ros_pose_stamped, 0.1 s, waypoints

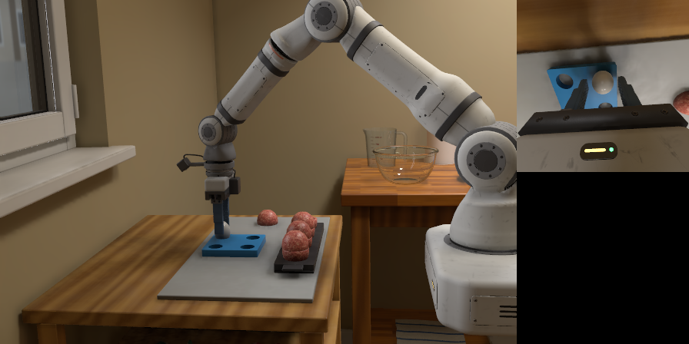R 620 -209 54, 1 0 -100, 2 -100 0, 50. Base. Camera 267 1190 440, 18 -97 -18, -98 -18 -4
pose: {position: {x: 0.6196, y: -0.2090, z: 0.0542}, orientation: {x: -1.000, y: -0.008, z: -0.004, w: 0.001}}
gripper: {position: 0.0498}
base: {forward: 0.0000, left: 0.0000, turn_left: 0.000}

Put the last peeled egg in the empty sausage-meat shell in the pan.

pose: {position: {x: 0.6196, y: -0.2089, z: 0.0543}, orientation: {x: -1.000, y: -0.013, z: -0.003, w: -0.002}}
gripper: {position: 0.0298}
base: {forward: -0.0003, left: 0.0000, turn_left: 0.000}
